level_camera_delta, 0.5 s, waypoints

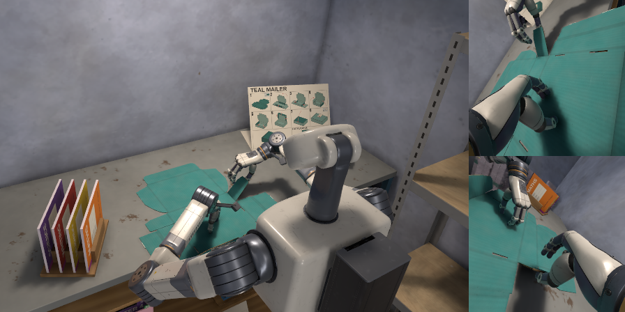R 90 1008 1401, -35 93 -12, -87 -37 -32, 37, tips 15 14 124, 24 65 126, 6 66 125, -10 41 66, -22 39 59. L 4 1067 1200, 0 100 0, -16 1 -99, 49, tips 14 -13 123, 23 -78 125, 6 -76 124, -10 -41 61, -21 -40 55. Base. Camera 1923, 4 54 84, 100 -8 0

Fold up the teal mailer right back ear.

R480496488513489469489t500500500i500489500m500491500r500499501l500500500 L498523498500500500484t501492500i500502500m500501500r500499498l500500499
